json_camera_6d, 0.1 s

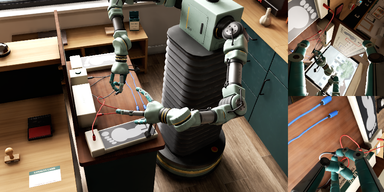R -129 -28 1559, -8 97 21, -70 9 -71, 18, tips 0 28 100, 12 3 143, -10 1 142. L -49 49 1250, -81 -16 56, -58 15 -80, 142, tips 0 82 147, 71 -41 147, -71 -41 147. Base. Camera 1122, 3 -73 -68
{"right": {"position": [-0.129, -0.028, 1.559], "rotation": [0.707, 0.208, -0.676, -0.702, 0.095, -0.706], "gripper": 0.018, "thumb": [0.000, 0.028, 0.100], "index": [0.012, 0.003, 0.143], "middle": [-0.010, 0.001, 0.142]}, "left": {"position": [-0.049, 0.049, 1.250], "rotation": [-0.047, 0.975, 0.218, -0.580, 0.151, -0.801], "gripper": 0.142, "thumb": [0.000, 0.082, 0.147], "index": [0.071, -0.041, 0.147], "middle": [-0.071, -0.041, 0.147]}, "base": [0.000, 0.000, 0.000]}

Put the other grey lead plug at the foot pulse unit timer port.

{"right": {"position": [-0.150, -0.019, 1.558], "rotation": [0.451, 0.288, -0.845, -0.864, -0.098, -0.494], "gripper": 0.003, "thumb": [0.000, 0.028, 0.100], "index": [-0.003, 0.000, 0.134], "middle": [0.005, 0.000, 0.134]}, "left": {"position": [-0.049, 0.049, 1.250], "rotation": [-0.047, 0.974, 0.219, -0.580, 0.152, -0.800], "gripper": 0.142, "thumb": [0.000, 0.082, 0.147], "index": [0.071, -0.041, 0.147], "middle": [-0.071, -0.041, 0.147]}, "base": [0.000, 0.000, 0.000]}
